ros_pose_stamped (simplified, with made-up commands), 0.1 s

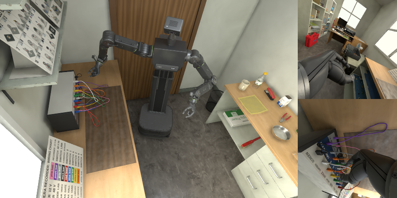R 210 -673 226, 88 -48 1, 3 5 -100, 14, tips 12 21 104, 13 58 105, 5 37 62, -8 34 55, -18 33 50. L 502 181 202, 56 -74 -37, -76 -64 11, 13, tips 13 -21 104, 13 -57 105, 5 -36 63, -8 -34 55, -18 -33 50. Base. Camera 1312 -110 1282, -65 -1 -76, -10 99 8
right_pose: {position: {x: 0.2097, y: -0.6729, z: 0.2257}, orientation: {x: -0.343, y: 0.615, z: -0.600, w: 0.380}}
right_gripper: {position: 0.0138}
right_thumb: {thumb_x: 0.0123, thumb_y: 0.0210, thumb_z: 0.1044}
right_index: {index_x: 0.0130, index_y: 0.0582, index_z: 0.1054}
right_middle: {middle_x: 0.0051, middle_y: 0.0367, middle_z: 0.0624}
right_ring: {ring_x: -0.0083, ring_y: 0.0337, ring_z: 0.0555}
right_little: {little_x: -0.0175, little_y: 0.0329, little_z: 0.0497}
left_pose: {position: {x: 0.5016, y: 0.1808, z: 0.2019}, orientation: {x: 0.764, y: -0.321, z: 0.485, w: 0.278}}
left_gripper: {position: 0.0129}
left_thumb: {thumb_x: 0.0128, thumb_y: -0.0212, thumb_z: 0.1042}
left_index: {index_x: 0.0127, index_y: -0.0571, index_z: 0.1052}
left_middle: {middle_x: 0.0054, middle_y: -0.0363, middle_z: 0.0626}
left_ring: {ring_x: -0.0083, ring_y: -0.0339, ring_z: 0.0553}
left_little: {little_x: -0.0182, little_y: -0.0331, little_z: 0.0501}
base: {forward: 0.0000, left: 0.0000, turn_left: 0.000}

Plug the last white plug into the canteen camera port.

right_pose: {position: {x: 0.2086, y: -0.6693, z: 0.2284}, orientation: {x: -0.344, y: 0.614, z: -0.599, w: 0.382}}
right_gripper: {position: 0.0141}
right_thumb: {thumb_x: 0.0122, thumb_y: 0.0215, thumb_z: 0.1036}
right_index: {index_x: 0.0129, index_y: 0.0580, index_z: 0.1054}
right_middle: {middle_x: 0.0047, middle_y: 0.0366, middle_z: 0.0618}
right_ring: {ring_x: -0.0083, ring_y: 0.0338, ring_z: 0.0553}
right_little: {little_x: -0.0173, little_y: 0.0329, little_z: 0.0497}
left_pose: {position: {x: 0.5016, y: 0.1806, z: 0.2020}, orientation: {x: 0.764, y: -0.321, z: 0.485, w: 0.278}}
left_gripper: {position: 0.0133}
left_index: {index_x: 0.0126, index_y: -0.0569, index_z: 0.1052}
left_middle: {middle_x: 0.0053, middle_y: -0.0371, middle_z: 0.0619}
left_little: {little_x: -0.0180, little_y: -0.0333, little_z: 0.0492}
base: {forward: -0.0002, left: 0.0000, turn_left: 0.000}
